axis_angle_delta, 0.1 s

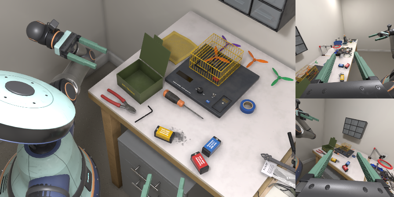R 379 -113 376, 26 96 -11, 96 -24 15, 80. L 187 301 434, 89 -45 -12, -46 -89 -3, 60. Camera 312 -649 1445, 2 61 -79, 100 -4 0

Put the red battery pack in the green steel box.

right position: 0.0 0.0 0.0
left position: 3.9 1.3 -0.9; rotation: 0.48 0.54 -0.70 5.0; gripper: 5.0
